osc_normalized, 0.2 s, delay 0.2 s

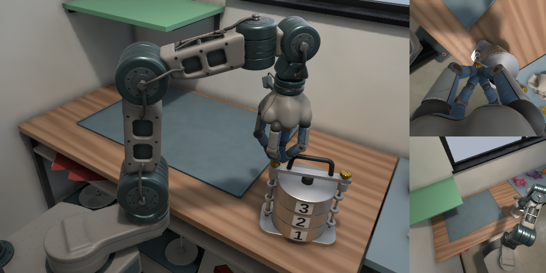R 396 -317 211, 0 -1 -100, 7 -100 1, 6, tips 0 -12 157, 8 0 157, 0 12 157, -6 0 155. Base. Camera -223 -524 667, 70 46 -55, 56 -83 2

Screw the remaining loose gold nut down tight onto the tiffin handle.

[0.001, -0.001, 0.001, 0.000, -0.004, 0.637, 1.00, 0.000, 0.000, 0.000, 0.000, 0.000, 0.000, 0.000, 0.000, 0.000, 0.000, 0.000, 0.000, 0.000, 0.000, 0.000]
